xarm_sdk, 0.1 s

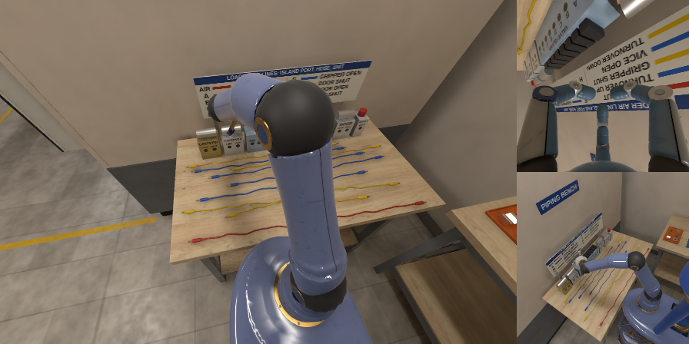R 659 26 276, 73 -44 -52, 68 40 61, 24, tips 0 -20 132, 18 10 132, -18 10 132. Base. Head -12 52. Camera 14 135 711, 60 -13 -79, -21 -98 0
arm.set_servo_cartesian([659.1, 25.6, 276.4, 130.6, 36.5, 85.9])
arm.set_gripper_position(146)
arm.move_thumb(0.0, -20.0, 132.4)
arm.move_index(17.7, 9.9, 132.4)
arm.move_middle(-17.7, 9.9, 132.4)
base.move(0.0, 0.0, 0.0)
head.move(-12.0, 52.0)

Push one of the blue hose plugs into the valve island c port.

arm.set_servo_cartesian([672.3, 58.4, 232.6, 126.8, 18.2, 81.6])
arm.set_gripper_position(147)
arm.move_thumb(0.0, -20.4, 132.6)
base.move(0.1, 0.0, 0.0)
